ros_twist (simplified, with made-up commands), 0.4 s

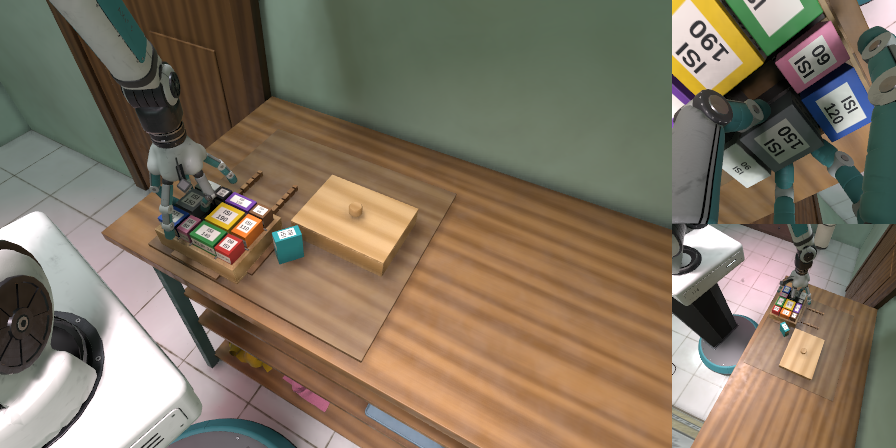R 393 326 82, -1 -1 -100, -21 98 -1, 48, tips 0 -32 147, 89 -29 145, 19 26 147, -19 27 146, -90 -29 145. Base. Camera 149 -304 685, 48 46 -75, 68 -73 -1

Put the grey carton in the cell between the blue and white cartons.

twist: {linear: {x: 0.002, y: -0.007, z: 0.055}, angular: {x: 0.00, y: 0.00, z: -0.02}}
gripper: {position: 0.052}
thumb: {thumb_x: 0.000, thumb_y: -0.009, thumb_z: 0.001}
index: {index_x: 0.005, index_y: -0.002, index_z: -0.002}
middle: {middle_x: 0.006, middle_y: 0.009, middle_z: 0.001}
ring: {ring_x: -0.003, ring_y: 0.008, ring_z: 0.001}
little: {little_x: -0.003, little_y: 0.000, little_z: -0.003}
cmd_vel: {linear: {x: 0.000, y: 0.000}, angular: {z: 0.000}}
